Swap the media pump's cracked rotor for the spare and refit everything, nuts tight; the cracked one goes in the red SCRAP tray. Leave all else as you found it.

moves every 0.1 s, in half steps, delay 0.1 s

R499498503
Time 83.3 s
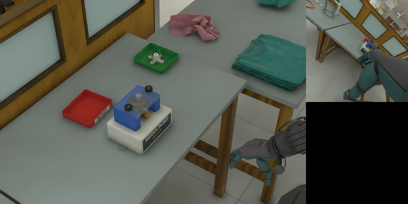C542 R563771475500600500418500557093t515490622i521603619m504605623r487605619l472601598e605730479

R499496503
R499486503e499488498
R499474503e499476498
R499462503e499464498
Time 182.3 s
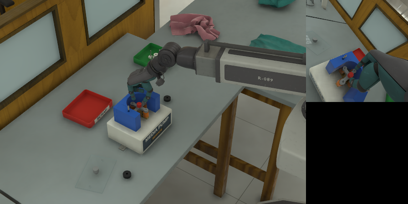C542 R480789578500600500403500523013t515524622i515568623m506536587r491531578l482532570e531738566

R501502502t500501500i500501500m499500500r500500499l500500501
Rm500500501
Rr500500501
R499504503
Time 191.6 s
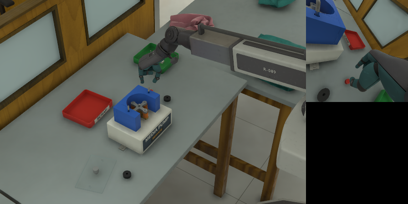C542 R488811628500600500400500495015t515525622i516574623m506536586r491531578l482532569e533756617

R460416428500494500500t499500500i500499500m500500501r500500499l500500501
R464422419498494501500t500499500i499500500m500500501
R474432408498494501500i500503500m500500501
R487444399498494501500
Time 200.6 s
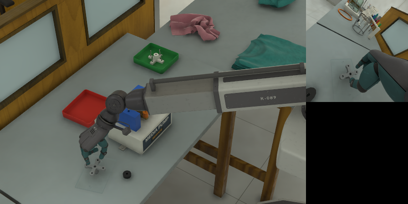C542 R442812526500600500413500450015t515523621i515573623m506534584r491531575l482531567e489757541

R533414548500510500500t500502500i500497500r500500502
R543422561499514498500
R550432570499518498500
R554438577502520499500i500502500l501500500
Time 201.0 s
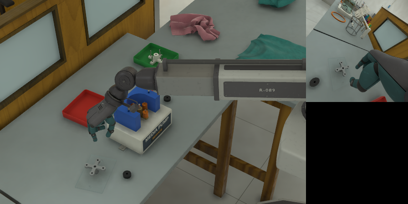C542 R450792537499600499409499459014t515525621i515570623m506536586r491531578l481533571e498742547

R558448584502520499500t501505500i501497500m500499499r500499498l501500499
R559458586500520500500t500500501i500501500m500500501r500500499l501500500
R561470589500522500500i500501500
R562482591502522499500t500504499i500497500m500500499r500500499l501500500
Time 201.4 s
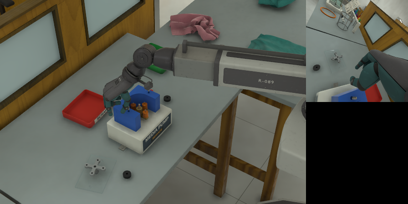C542 R462782553499600500404499472010t515527622i516569623m507536586r492531578l482532570e512732558

R559494586501522497500t500499500i500501500m499500500r499500500l500500501
R553502575501520497500t500501500
R540514560502514499500t500497500i500501500m500500501
R529528546502510499500t500498500
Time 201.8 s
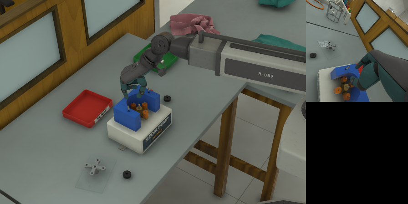C542 R475780571500600500401500488011t515527622i515570623m506536587r491531578l481532570e525730569

R519538528500506500500
R509542516500504500500r501500500
R504534507
R499522503
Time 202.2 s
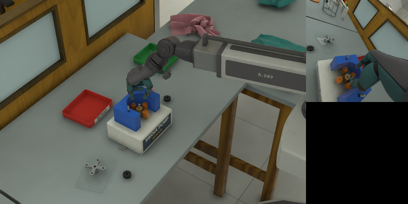C542 R480787578500600500400500494013t515526622i516570623m506536587r491531578l481532571e530736573

R498512501
R500508500
hold
hold
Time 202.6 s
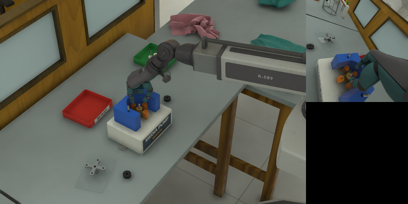C542 R480791578500600500400500494013t515525622i516570623m506536587r492531578l482532571e530739573

hold
R499510503500498500500
R500520500500496500500
R500530500500496500500
R501538502
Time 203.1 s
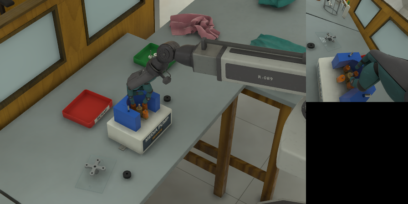C542 R480793577500600500400500492013t515525622i516570623m506536587r492531578l482532571e530741573

R501534502
R499524503t500501500
R499516503t500505500i500497500
R499508503i500494499
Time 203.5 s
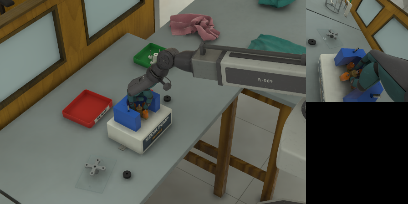C542 R480800577500600500400500491013t515526622i516570623m506536587r492531578l482532571e529747573

Rt500504500i500495500
R501502502t500504500i500498500
Rt500499500
Ri500497500
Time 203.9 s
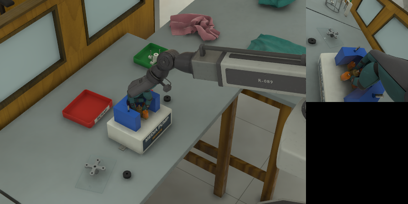C542 R480801577500600501400500491006t515530622i515565623m506536587r492531578l482532571e530747573

Rt500502500i500498500
Rt501508498i501493499m500499497r500499497l501500498
R499498503t501510498i501493499m500498496r500499496l502499496
R499490503i501492498m500498496r500499496
R499478503t500509497i501492498m500498496r500499496l502499496
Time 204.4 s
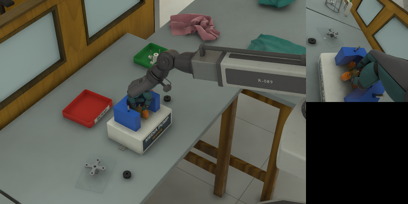C542 R480801577500600500400500491003t515531622i516563622m506535584r492531576l482532568e529747573

R499462503t500510497m500498496r500499496l501499496
R501450502m500498496r500499496l501499496
R501438502t501512496i501490498m500499496r500499496l501499496
R499432503t502513496i502488498m500499496r500499496l501500496
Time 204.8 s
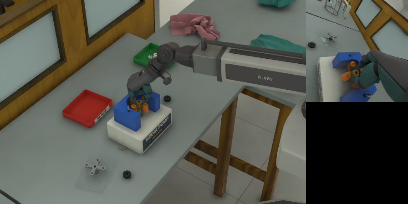C542 R480792577500600500400500491002t515531622i516563622m506533580r492529572l483530563e530741573

R499438503t502514495i502485496m500499496r500499496
R498450501t502516495i503483496m501499496r500499496
R498466501t502518494i503482495m501499496r500499496l500501498
R499480503t502518493i503482495m500500497
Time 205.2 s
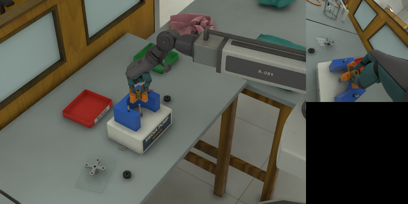C542 R480779577500600500400500491000t515532622i516563622m507532575r492528568l484530559e530730573

R499490503m500500497r499500497l500501498
Rm500501498
R501500502
Rm500501498r500501498
B501500500
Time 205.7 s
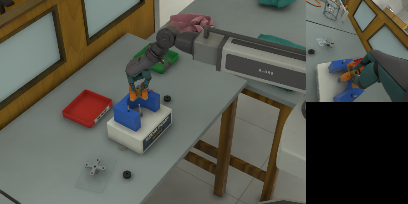C542 R480777577500600500400500491000t515532622i516563622m507532571r492528565l483531557e530728573

B509501500
B522502500
B533502501
B536502501
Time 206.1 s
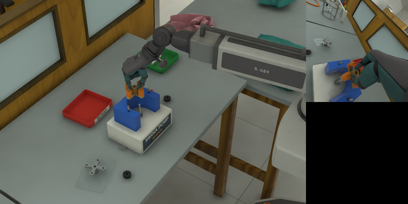C542 R474777580500600501400500491000t515532622i516563622m507533570r492529564l483531556e526728575

B529502500
B515501500
hold
hold
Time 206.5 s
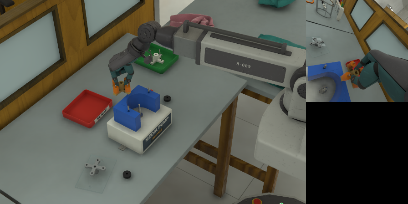C542 R464778586500600500400500491000t515532622i516563622m507533570r492529564l483531556e515728581

Rt503518493
hold
hold
hold
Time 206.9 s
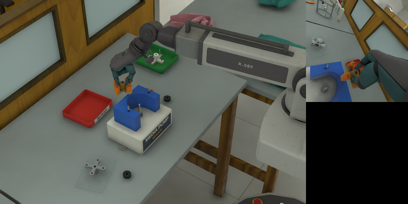C542 R465777585500600500400500491001t515532622i516563622m507533570r492529564l483531556e516728581

hold
R499490503
R498482504
R492482507
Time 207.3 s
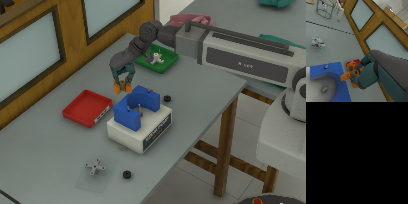C542 R465776585500600500400500491001t515532622i516563622m507533570r492529564l483531556e515727581

R485490511500502500500
R475508517
R464526521500502500500
R452540528500504500500
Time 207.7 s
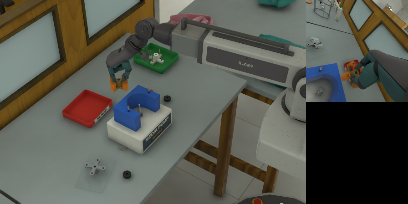C542 R461776588500600500400500492001t515532622i516563622m507533570r492529564l483531556e512726583

R444552535500506500500
R434560541501506502500
R427566542501506502500
R427566542498508501500
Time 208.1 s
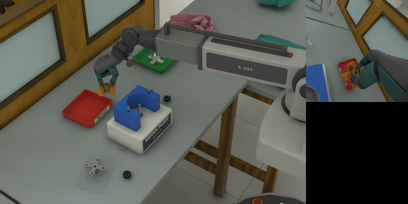C542 R450786594500600500400500496001t515532622i516563622m507533570r492529564l483531556e500735589

R431564540498508501500
R441558537501506502500
R453550530501504502500
R471544517
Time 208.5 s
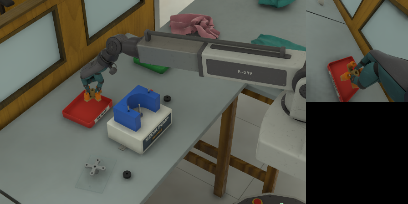C542 R433802604500600500400500501001t515532622i516563622m507533570r492529564l483531556e485748596

R486540508
R496530505t504518493
R499518503
R501510502
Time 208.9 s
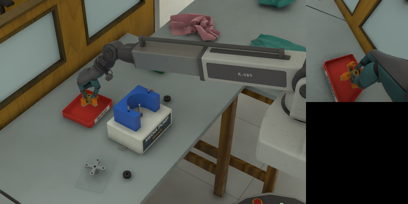C542 R430810605500600500400500502001t516532622i516563622m507533570r492529564l483531556e480756598

R501506502
hold
hold
hold
R499510503502502499500
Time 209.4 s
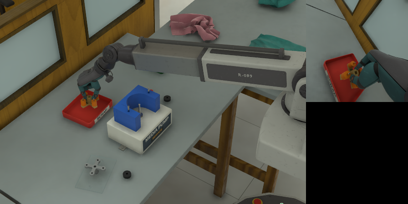C542 R430811605500600500400500502001t517532622i516563622m507533570r492529564l483531556e480757598

R498522504503500498500
R496532505504500500500
R496538505t501518493
R499534503502500499500
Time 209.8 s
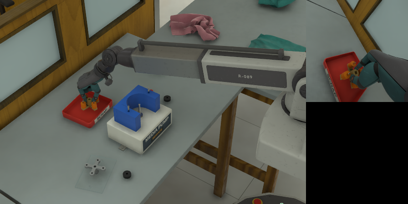C542 R429815606500600502400500502001t517532622i516563622m507533570r492529564l483531556e479761598

R501524502t500514495i501487497
R501512502t500505499i500495499
R501506502t501500500i500501500r500501500
R501504502t501500500r500500499
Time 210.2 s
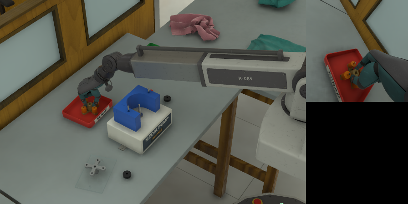C542 R429822606501600503400501502001t517532622i516563622m507533570r492529564l483531556e479766598

Rt501499499r500499500
Ri500501500r500499500
Rt500497500i500503501
Rt499494500i499506500m500500504r500500503l500499504
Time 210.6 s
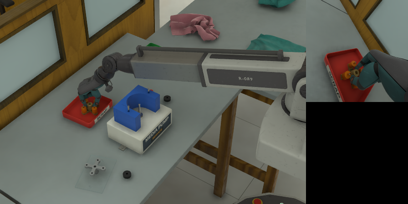C542 R429822606501600503400501502004t517530622i516565623m507533570r492528565l483531556e479766598

Rt498496500i499504500m500500507r499501505l499500505
Rt498496500i499504500m499502511r499501505l500500505
Rm499502507r499503507l500501508
Ri500502500l500501505
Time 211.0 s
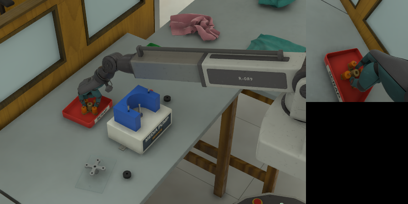C542 R429822606501600503400501502012t516525622i515570623m507534579r492529570l482531561e479766598

R500496500m500501503r500502505l500502505
R500488500m500501503r500501503l500501502
R501476502m500501503l500501502
R500466504m500501503r500500502l500500504
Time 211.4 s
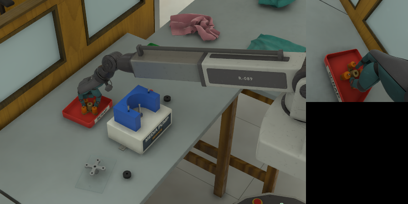C542 R429820606501600503400501502015t515524622i515572623m506535582r491531576l482532567e479765598

R500460504500504500500t500502500i500499500m500501504
R502470503498512501500t500501500
R506484506498522501500t500506499i500495500m500500501r500499499l501500500
R509490511498536501500t500501500i500499500m500500501r500500499l500500501
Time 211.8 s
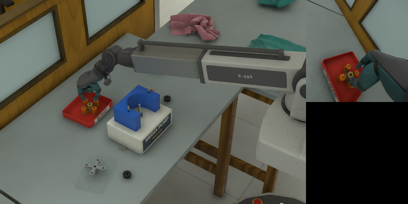C542 R429814606501600503400500506014t515525622i515571623m506536586r491532578l482532570e479759597

R512490512498550501500t500501500i500498500
R515490514498560501500
R515490514500564500500
R513490514500560500500
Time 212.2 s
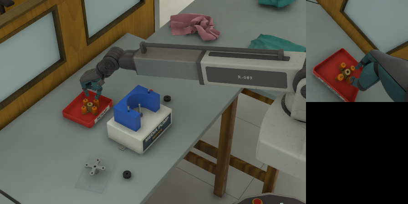C542 R432811609500600500412500547010t515527622i515568623m506536587r491532578l482532570e481757591

R510492513501548502500
R508500509501534502500
R506508506500522500500
R502514503
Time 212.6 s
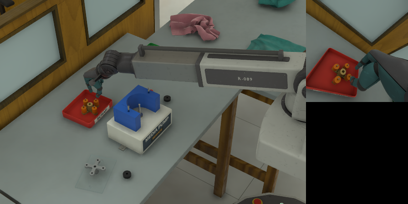C542 R434811611499600500431499573010t515527622i515568623m506536587r491532578l482532570e480756585

R501518502
R501516502500500500500
R501508502
hold
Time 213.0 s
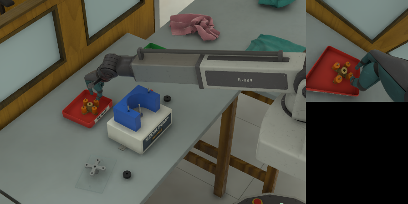C542 R434814611499600500433500574010t515527622i515568623m506536587r491532578l482532570e479759585

hold
R501514502
R502528503500502500500
R502532503
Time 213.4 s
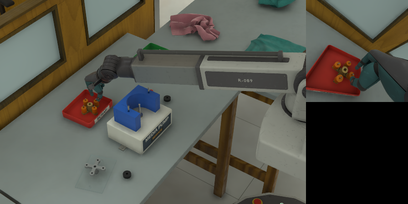C542 R435816611499600500433500574010t515527622i515568623m506536587r491532578l482532570e479761585

R501530502t499501500i500497499
R500522500t500504500i501494499
R500514500i501496499
R501506502t500504500i500501500
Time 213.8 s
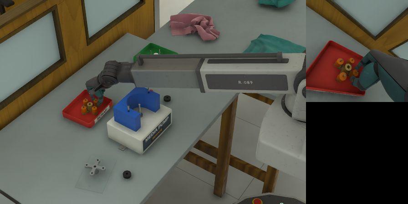C542 R435822611499600500434499575006t515529622i516564622m506536587r491532578l482532570e479766585

Rt500504500
hold
Rt500500499i500505501
Rt500504498i500499500m500500498r500499498l501500499
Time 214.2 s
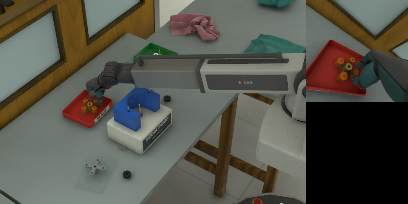C542 R435822611499600500434499575004t515532622i516566622m506536587r491532578l482532570e479767585

Rt501508497i501494499m500498496r500499496l502499496
Rt501509498i501492499m500498496
Ri501493499m500498496r500499496l502499496
R501490502m500498496r500499496l502499496
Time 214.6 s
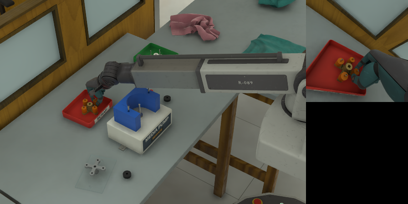C542 R435822611499600500434499575000t516536621i516566623m506534583r492531575l483531567e479767585

R501478502t500508498i500491498m500498496r500499496l501499496
R501462502m500499496r500499496l501499496
R501450502i501491498m500499496r500499496
R506452510t501509497m500499496r500499496l501500498
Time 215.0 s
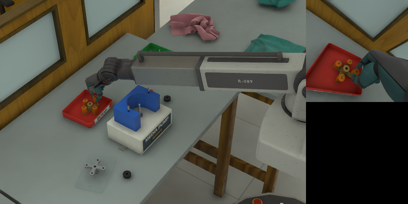C542 R435816611499600500434499575000t515535621i515565622m507533579r492529571l484530561e479763585

R514464520m500499496r500499496l500501498
R525476534499498498500m500499496r500499496
R538488550499496498500
R552492565500494500500m500500497r500500496l500501499
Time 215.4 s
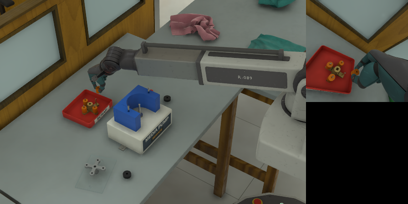C542 R439809617500600500433500574000t515535621i516565622m507531574r492528567l483530559e482755588

R562492579500494500500
R567494588500492500500
R568494590500492500500t501511496i501491498m500501498r500501497l501500500
R570492589500494500500
